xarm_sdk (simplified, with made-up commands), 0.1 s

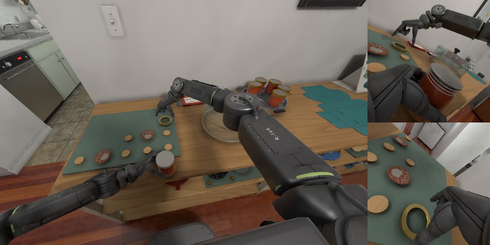R 653 -9 824, 0 0 -100, 26 97 0, 59, tips 12 -10 103, 13 88 104, 5 37 62, -8 34 55, -17 33 50. L 372 13 809, -25 -92 -29, -97 26 0, 76, tips 13 6 104, 18 -81 105, 3 -84 105, -10 -85 102, -23 -79 90. Base. Head -11 45. Camera 134 -15 1279, 69 -14 -71, -19 -98 0
right.set_servo_cartesian([653.2, -9.1, 824.1, 179.9, 0.2, 165.1])
right.set_gripper_position(626)
right.move_thumb(12.1, -9.9, 103.4)
right.move_index(12.5, 87.6, 104.3)
right.move_middle(5.2, 36.5, 62.4)
right.move_ring(-7.9, 33.8, 55.2)
right.move_little(-17.5, 32.9, 49.8)
left.set_servo_cartesian([371.6, 12.8, 808.9, 179.9, -73.1, -105.0])
left.set_gripper_position(801)
left.move_thumb(12.6, 6.0, 104.2)
left.move_index(17.7, -80.9, 105.2)
left.move_middle(3.3, -84.2, 104.9)
left.move_ring(-10.4, -85.0, 102.5)
left.move_little(-22.8, -79.3, 90.1)
base.move(0.0, 0.0, 0.0)
head.move(-11.0, 44.9)

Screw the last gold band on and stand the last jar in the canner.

right.set_servo_cartesian([653.2, -9.1, 824.0, 179.9, 0.2, 165.1])
right.set_gripper_position(630)
right.move_thumb(12.2, -9.6, 103.4)
right.move_index(12.5, 88.4, 104.1)
right.move_middle(5.2, 36.6, 61.8)
right.move_ring(-8.0, 33.8, 55.2)
right.move_little(-17.3, 32.9, 49.9)
left.set_servo_cartesian([371.8, 12.9, 808.8, 179.9, -73.1, -105.0])
left.set_gripper_position(691)
left.move_thumb(12.6, -0.1, 104.2)
left.move_index(17.7, -76.6, 105.1)
left.move_middle(3.3, -78.1, 104.9)
left.move_ring(-10.4, -81.0, 102.5)
left.move_little(-22.9, -74.5, 91.5)
base.move(0.0, 0.1, 0.0)
